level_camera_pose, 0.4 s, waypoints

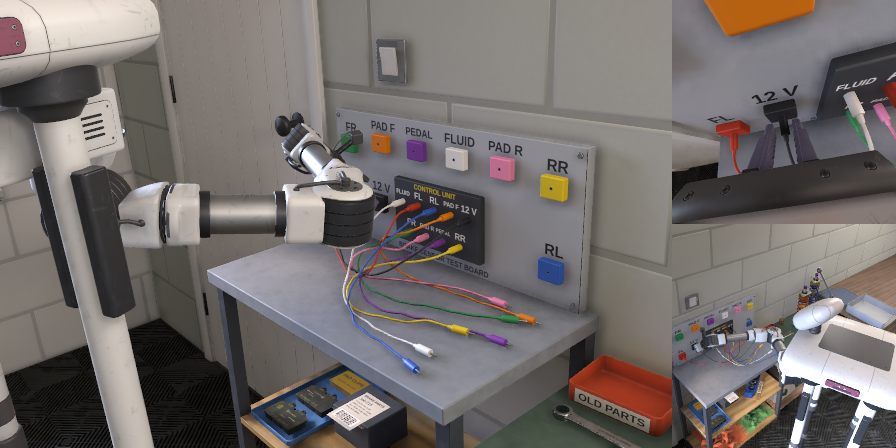R 35 462 1403, 55 71 43, 62 0 -79, 24. Camera 572, -2 34 94, 100 7 0
R509615601555571543562500421024

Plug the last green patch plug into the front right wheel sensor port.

R507605588559571538554500416024
